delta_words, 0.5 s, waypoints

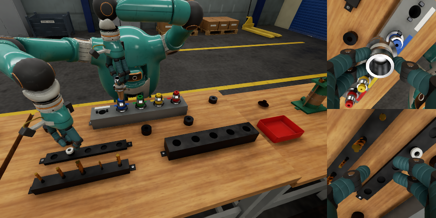R -276 407 319, 0 100 0, -88 0 47, 29, tips 0 -24 145, 12 23 146, -12 23 146. L -165 306 553, 1 100 -1, -73 1 68, 25, tips 0 21 145, 12 -21 146, -12 -21 147. Base. Camera 549, 2 63 78, 100 -3 0

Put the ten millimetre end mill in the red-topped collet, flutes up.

R left 27 down 14 near 42 cw 1 close 1t500500500i500499500m500499500 L left 92 down 43 away 19 cw 16 close 15t500473487i500523491m500524491 B500500500
